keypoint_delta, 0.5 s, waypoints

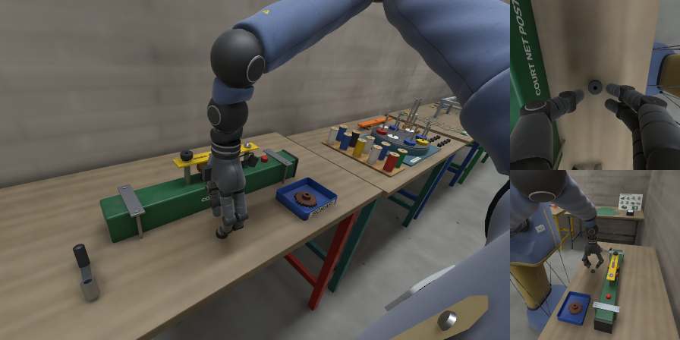R -34 409 447, 0 100 0, 54 0 -84, 36, tips 0 -30 176, 15 28 178, -15 29 178. Camera 472, 6 51 86, 99 -11 0

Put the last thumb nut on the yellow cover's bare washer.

R500538502506500491496500507t500504500i500496500m500494500
